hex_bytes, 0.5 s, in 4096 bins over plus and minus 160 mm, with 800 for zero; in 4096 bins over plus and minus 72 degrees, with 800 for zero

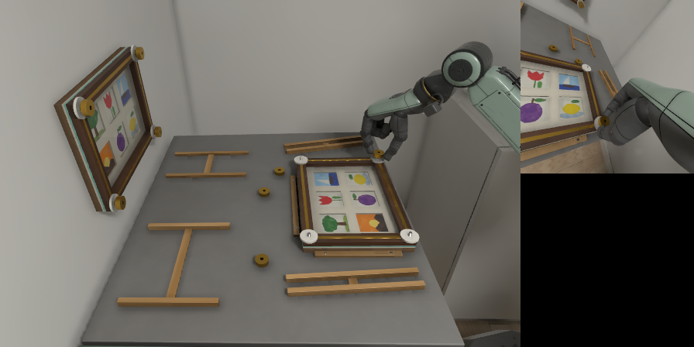R 263 470 738, -2 100 2, -74 -3 67, 12, tips 19 34 149, 21 77 150, 8 54 84, -13 50 75. Base. Camera 1306, -2 58 81, 100 4 0

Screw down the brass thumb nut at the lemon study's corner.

805803805800800800FD371F88B7F58D97837F5800800800800800800800800800
